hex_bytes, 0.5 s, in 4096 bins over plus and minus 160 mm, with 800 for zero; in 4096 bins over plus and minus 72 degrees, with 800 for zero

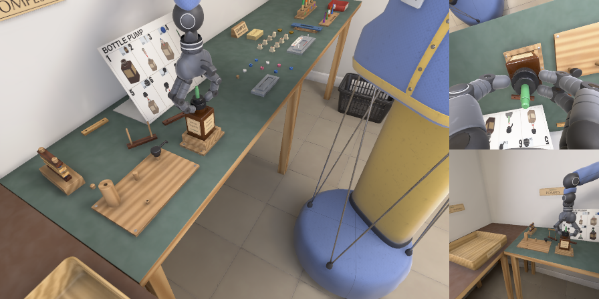R -97 503 730, 0 100 1, -75 1 -66, 49, tips 0 -36 159, 15 35 161, -15 35 161. Base. Camera 651, -2 69 72, 100 3 0

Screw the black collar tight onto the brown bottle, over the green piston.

7F480C7F88068042AFADC800800800800800800800800800800800800
